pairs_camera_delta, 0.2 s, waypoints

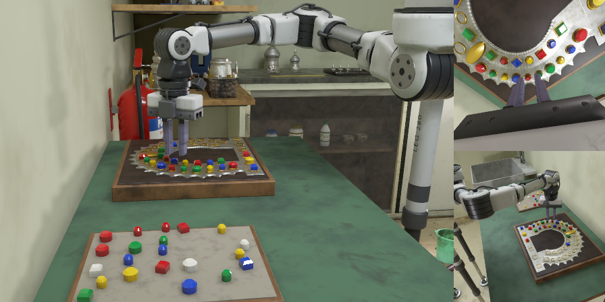R -111 -4 1004, -1 96 28, 93 11 -34, 22. Base. Camera 364, 1 -96 -28

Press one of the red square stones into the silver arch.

position x=+7 y=+16 z=-54 rotation rx=+0.0 ry=+8.4 rz=+2.4 | base forward=+0 left=+0 turn_left=+0.0
